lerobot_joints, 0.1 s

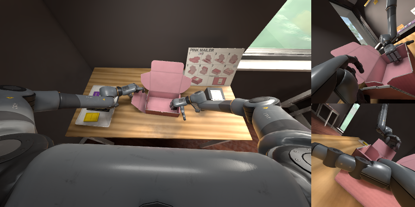R joints 48 42 -106 58 -1 47 43, 472 -117 800, -3 30 -95, -5 95 30, 14, tips 123 3 44, 23 33 95, 6 35 93, -12 32 90. L joints 49 64 -99 93 45 30 18, 528 137 917, 23 -50 -84, -41 73 -55, 34, tips 16 -11 110, 27 -80 112, 6 -44 75, -13 -41 67. Torso joints 806. Base. Head 3 61. Camera 109 6 1543, 48 2 -88, 4 -100 0
{"right_j1.pos": 48.3, "right_j2.pos": 42.5, "right_j3.pos": -105.6, "right_j4.pos": 57.9, "right_j5.pos": -0.9, "right_j6.pos": 46.7, "right_j7.pos": 42.6, "right_grip.pos": 14, "right_thumb_x.pos": 122.9, "right_thumb_y.pos": 3.4, "right_thumb_z.pos": 44.5, "right_index_x.pos": 22.9, "right_index_y.pos": 32.5, "right_index_z.pos": 95.0, "right_middle_x.pos": 5.6, "right_middle_y.pos": 34.8, "right_middle_z.pos": 93.3, "right_ring_x.pos": -11.8, "right_ring_y.pos": 31.7, "right_ring_z.pos": 90.2, "left_j1.pos": 48.9, "left_j2.pos": 63.6, "left_j3.pos": -99.0, "left_j4.pos": 92.7, "left_j5.pos": 45.2, "left_j6.pos": 30.2, "left_j7.pos": 17.7, "left_grip.pos": 36, "left_thumb_x.pos": 15.9, "left_thumb_y.pos": -11.0, "left_thumb_z.pos": 109.9, "left_index_x.pos": 26.9, "left_index_y.pos": -79.8, "left_index_z.pos": 111.6, "left_middle_x.pos": 5.6, "left_middle_y.pos": -43.8, "left_middle_z.pos": 74.6, "left_ring_x.pos": -13.2, "left_ring_y.pos": -41.2, "left_ring_z.pos": 66.8, "t1.pos": 805.8, "forward.pos": 0.0, "left.pos": 0.0, "turn_left.pos": 0.0, "pan.pos": 2.5, "tilt.pos": 61.3}

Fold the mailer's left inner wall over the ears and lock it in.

{"right_j1.pos": 46.3, "right_j2.pos": 39.2, "right_j3.pos": -105.6, "right_j4.pos": 52.2, "right_j5.pos": 0.7, "right_j6.pos": 50.2, "right_j7.pos": 40.9, "right_grip.pos": 13, "right_thumb_x.pos": 123.0, "right_thumb_y.pos": 4.8, "right_thumb_z.pos": 44.6, "right_index_x.pos": 23.1, "right_index_y.pos": 32.9, "right_index_z.pos": 95.4, "right_middle_x.pos": 5.6, "right_middle_y.pos": 35.5, "right_middle_z.pos": 93.9, "right_ring_x.pos": -11.9, "right_ring_y.pos": 32.4, "right_ring_z.pos": 90.6, "left_j1.pos": 48.2, "left_j2.pos": 62.2, "left_j3.pos": -96.5, "left_j4.pos": 94.6, "left_j5.pos": 46.7, "left_j6.pos": 27.6, "left_j7.pos": 16.7, "left_grip.pos": 33, "left_thumb_x.pos": 18.8, "left_thumb_y.pos": -13.7, "left_thumb_z.pos": 109.8, "left_index_x.pos": 27.0, "left_index_y.pos": -79.6, "left_index_z.pos": 111.4, "left_middle_x.pos": 5.6, "left_middle_y.pos": -43.8, "left_middle_z.pos": 74.5, "left_ring_x.pos": -13.1, "left_ring_y.pos": -40.4, "left_ring_z.pos": 66.3, "t1.pos": 804.4, "forward.pos": 0.0, "left.pos": 0.0, "turn_left.pos": 0.0, "pan.pos": 2.5, "tilt.pos": 61.3}
